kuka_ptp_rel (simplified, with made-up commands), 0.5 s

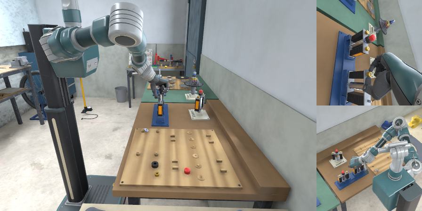R joints 106 26 -124 126 37 -51 60, 457 36 107, 30 -18 -94, 52 85 0, 6, tips 18 32 106, 19 63 108, 7 43 71, -10 40 62, -21 40 56. Torso joints 729. Base. Camera 499 -869 440, -6 92 -38, 100 7 1

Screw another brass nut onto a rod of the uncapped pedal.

PTP_REL {A1 -0.40, A2 -1.13, A3 0.63, A4 0.14, A5 0.65, A6 -4.00, A7 4.31}
GRIP(0.0)
SET_thumb({thumb_x -1.0, thumb_y 5.0, thumb_z 1.0})
SET_index({index_x 1.1, index_y -5.6, index_z 0.0})
SET_middle({middle_x -1.0, middle_y -0.1, middle_z 2.7})
SET_ring({ring_x 0.8, ring_y 0.1, ring_z 2.1})
SET_little({little_x -0.3, little_y -1.0, little_z 3.0})
